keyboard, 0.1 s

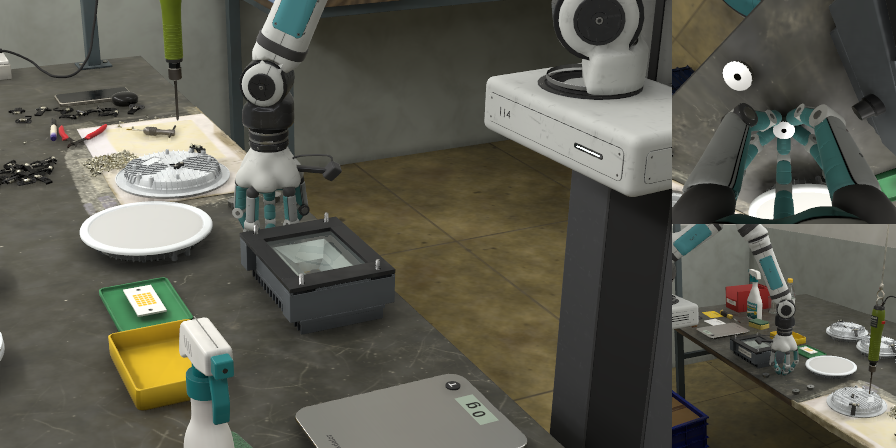R -101 701 1593, 0 100 0, -92 0 -40, 20, tips 0 -19 146, 18 -6 146, 11 15 146, -11 14 146, -18 -6 146. Camera 716, 0 39 92, 100 0 0

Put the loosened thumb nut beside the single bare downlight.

> z4 thumb 0 -2 1 index 2 -1 1 middle 2 2 1 ring -2 2 1 little -3 -1 1
